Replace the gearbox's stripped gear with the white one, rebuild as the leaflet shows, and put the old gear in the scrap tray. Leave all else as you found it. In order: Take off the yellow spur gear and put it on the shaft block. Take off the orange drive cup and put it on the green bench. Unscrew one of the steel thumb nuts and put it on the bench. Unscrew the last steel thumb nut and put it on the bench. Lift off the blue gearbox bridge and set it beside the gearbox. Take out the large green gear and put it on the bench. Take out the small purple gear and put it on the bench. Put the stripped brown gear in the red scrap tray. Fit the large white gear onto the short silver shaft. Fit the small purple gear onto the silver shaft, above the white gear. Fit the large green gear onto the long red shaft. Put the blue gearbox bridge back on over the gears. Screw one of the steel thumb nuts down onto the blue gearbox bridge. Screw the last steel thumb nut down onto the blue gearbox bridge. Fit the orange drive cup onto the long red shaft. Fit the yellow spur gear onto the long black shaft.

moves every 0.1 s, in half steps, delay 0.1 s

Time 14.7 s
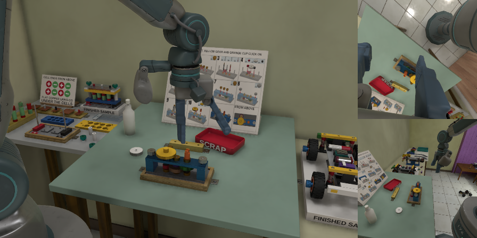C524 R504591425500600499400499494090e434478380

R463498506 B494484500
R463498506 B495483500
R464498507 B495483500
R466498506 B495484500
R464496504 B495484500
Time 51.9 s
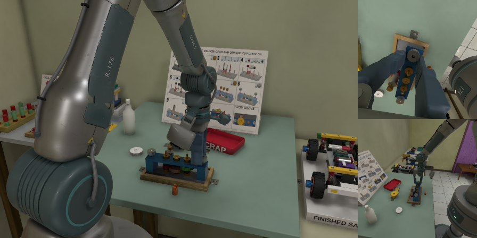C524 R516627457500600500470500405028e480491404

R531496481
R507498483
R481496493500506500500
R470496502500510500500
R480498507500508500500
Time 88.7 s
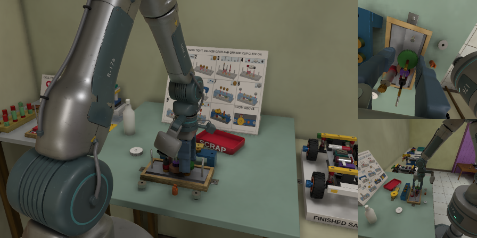C524 R505634457499600497470497405051e478492409

R497496500502500499489
hold
hold
hold
R499498498500500500493
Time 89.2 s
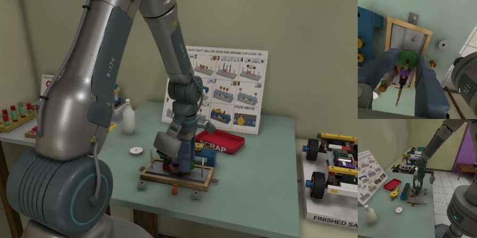C524 R505634458500600498470498405042e478492409

hold
hold
hold
R499482496
R499464496
R497452497
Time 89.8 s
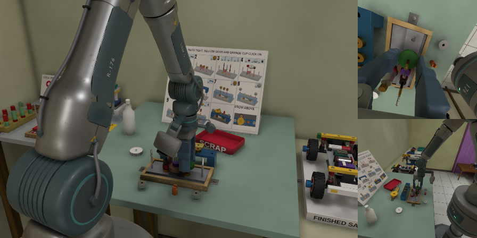C524 R505631458500600498470498405042e477491407

R497446497
R497444497
R500444494
R509448477
R518456453
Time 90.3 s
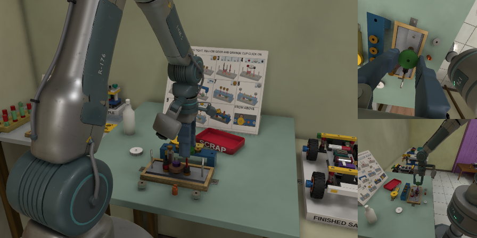C524 R505617457500600498470498405042e472485397

R527472427
R535486409
R540500402
R538510406
R528526428
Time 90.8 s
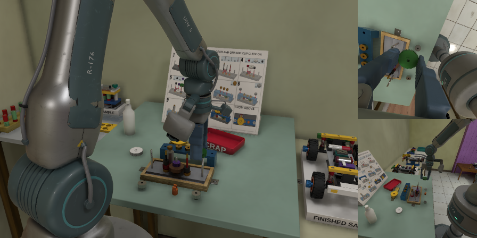C524 R514613436499600499470498405042e472481384

R518544453
R507570478
R501590492
R497594497
R497586497
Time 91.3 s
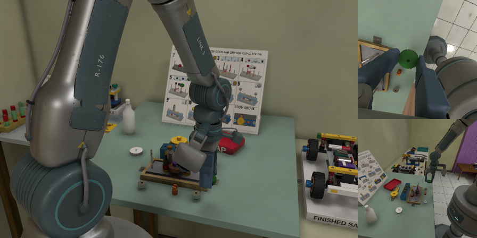C524 R518631427499600497470497405042e484487394

R497564497
R497542497
R497522497
R499512498
hold
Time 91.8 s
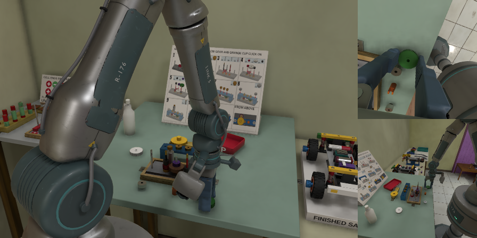C524 R517645427500600498470498405042e491493401

hold
hold
R499500498498500501510
R499500498500500500506
R499500498500500500500
R497498497
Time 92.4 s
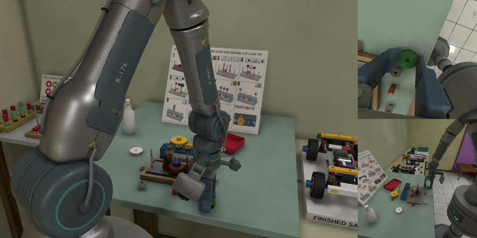C524 R518645427500600498470498405048e491493401

R497488497
R496472495
R496448495
R496422495
R497404497500500500477
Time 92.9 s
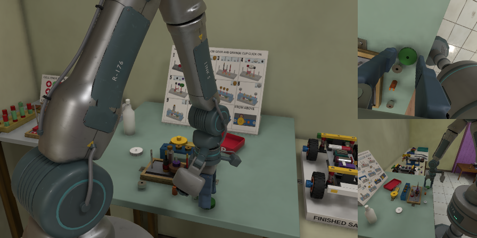C524 R517638427499600498470498405048e484488394

R499400498
R494412505
R487430519498500501500
R474454541497500503500
R461474565496500501500
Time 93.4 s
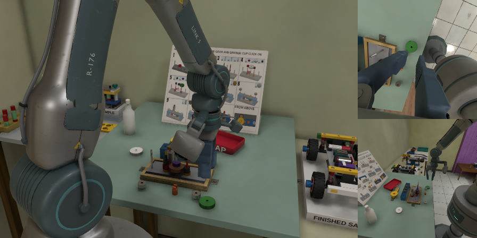C524 R516615430499600497470497405025e472481384

R450488580496500501500
R445494587496500501500
R445500587497500503500
R448506584497500503500
R457518569497500503500
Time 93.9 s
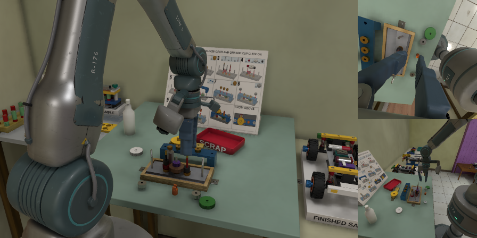C524 R503614452498600492470492405025e470485397

R468536549
R481554524
R492568507501500502500
R497564500
R498548501
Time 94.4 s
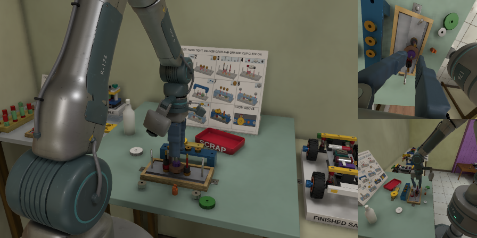C524 R497627462497599490470490405025e474492411

R498528501
R499516498
R499508498
hold
hold
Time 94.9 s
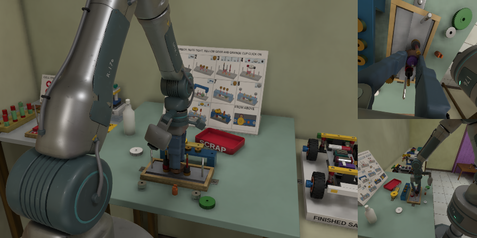C524 R497634462497600491470490405025e475494414

R497496497500500500497
R499496498
hold
hold
R497498497500500500496
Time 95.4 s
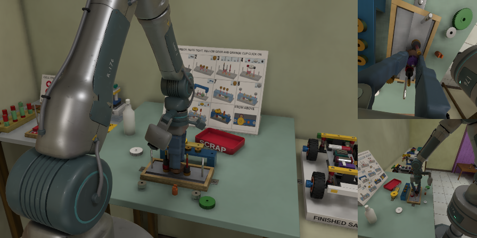C524 R498634462497600491470490405022e475494414

hold
hold
hold
R499482498
R499466498
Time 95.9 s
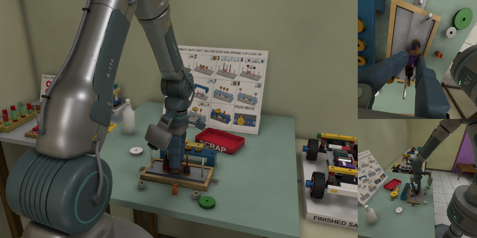C524 R497633462497599490470490405021e475494413

R497452497
R497448497
R497446497
R495446491
R483452475
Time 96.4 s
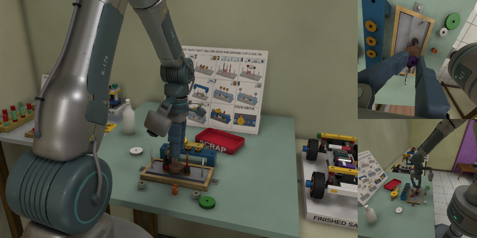C524 R497621462497600491470490405021e471488405

R471462454
R457482434
R452502426
R461524439
R474542461
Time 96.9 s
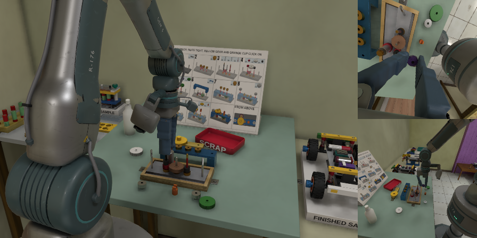C524 R488616448498600491470491405021e465482393

R488568484
R496586495
R500590497
R500582497
R497560497
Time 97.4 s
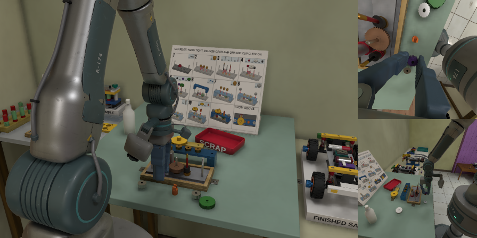C524 R486637445497599490470489405021e471491409

R497538497
R497520497
R499510498
hold
hold
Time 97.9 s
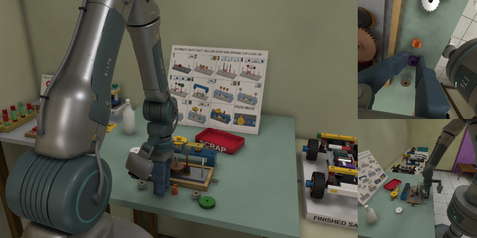C524 R486645445497599490470490405021e473494414

R499498498
hold
R497498497502500499510
R497498497502500499504
hold
hold
